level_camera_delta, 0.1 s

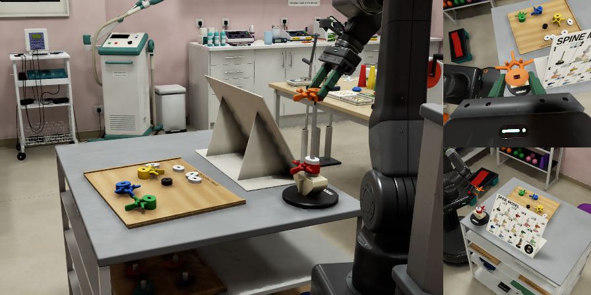R 242 234 1278, -56 81 -17, -28 0 96, 48. Base. Camera 528, 0 29 96, 100 0 0

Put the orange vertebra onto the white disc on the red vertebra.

R500505500500500500490
